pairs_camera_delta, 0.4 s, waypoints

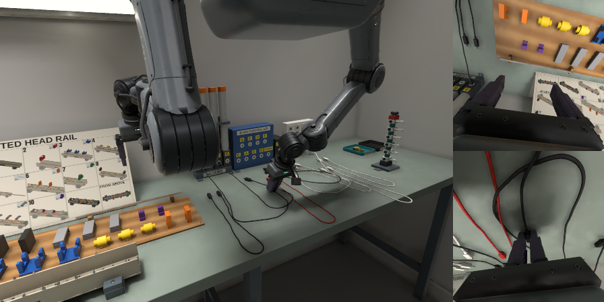R 175 139 876, -17 75 64, -87 19 -45, 13. L -262 20 714, -5 86 52, -90 18 -39, 94. Base. Camera 428, -5 -95 -31

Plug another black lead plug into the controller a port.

R: position x=+1 y=-4 z=-1 grip=-13
